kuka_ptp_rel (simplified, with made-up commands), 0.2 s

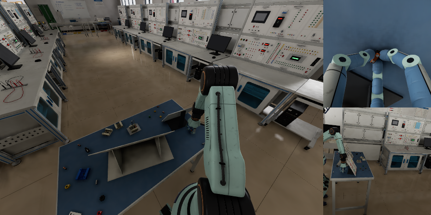R joints 42 43 107 11 26 -139, 338 -328 14, 0 0 -100, 3 100 0, 9, tips 0 -13 146, 10 7 146, -10 7 146. Torso joints 290. Base. Camera 40 164 748, 61 -41 -68, -56 -83 0

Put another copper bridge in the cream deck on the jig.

PTP_REL {A1 -0.01, A2 -0.60, A3 0.19, A4 -0.20, A5 0.36, A6 0.48}
GRIP(0.0)
